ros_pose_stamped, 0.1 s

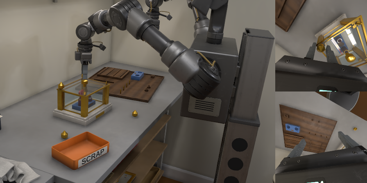R 366 -286 1083, 0 0 -100, -46 89 0, 110. L 608 -10 943, 1 0 -100, -50 87 0, 33. Base. Camera 47 1338 1423, 20 -91 -35, -97 -25 8
right_pose: {position: {x: 0.3659, y: -0.2858, z: 1.0828}, orientation: {x: -0.237, y: 0.971, z: 0.002, w: 0.001}}
right_gripper: {position: 0.1100}
left_pose: {position: {x: 0.6076, y: -0.0099, z: 0.9428}, orientation: {x: -0.259, y: 0.966, z: -0.002, w: 0.002}}
left_gripper: {position: 0.0334}
base: {forward: 0.0000, left: 0.0000, turn_left: 0.000}

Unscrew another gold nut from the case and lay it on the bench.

right_pose: {position: {x: 0.3658, y: -0.2859, z: 1.0828}, orientation: {x: -0.238, y: 0.971, z: 0.002, w: 0.001}}
left_pose: {position: {x: 0.6068, y: -0.0101, z: 0.9426}, orientation: {x: -0.263, y: 0.965, z: -0.002, w: 0.002}}
left_gripper: {position: 0.0204}
